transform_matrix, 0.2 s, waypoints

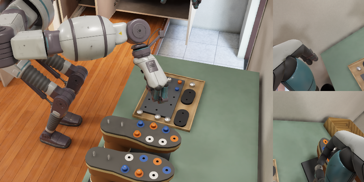R 764 -492 209, 0 1 -100, 65 -76 0, 3, tips 24 41 133, 27 73 135, 9 56 79. L 760 -24 346, 0 0 -100, -100 0 0, 119, tips 22 14 152, 30 -130 154, 6 -130 154. Base. Camera 922 -1332 1052, -19 70 -69, 97 26 0
right matrix: 0.761 0.649 0.004 0.764 0.649 -0.761 0.008 -0.492 0.009 -0.004 -1.000 0.209; gripper: 0.003; thumb: 0.024 0.041 0.133; index: 0.027 0.073 0.135; middle: 0.009 0.056 0.079
left matrix: 0.000 -1.000 -0.001 0.760 -1.000 0.000 -0.001 -0.024 0.001 0.001 -1.000 0.346; gripper: 0.119; thumb: 0.022 0.014 0.152; index: 0.030 -0.130 0.154; middle: 0.006 -0.130 0.154
base: 0.000 0.000 0.000

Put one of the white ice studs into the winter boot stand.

right matrix: 0.761 0.649 0.013 0.769 0.649 -0.761 0.000 -0.546 0.009 0.008 -1.000 0.213; gripper: 0.000; thumb: 0.025 0.048 0.130; index: 0.028 0.066 0.132; middle: 0.009 0.054 0.080
left matrix: 0.000 -1.000 -0.002 0.760 -1.000 0.000 0.000 -0.024 0.000 0.002 -1.000 0.346
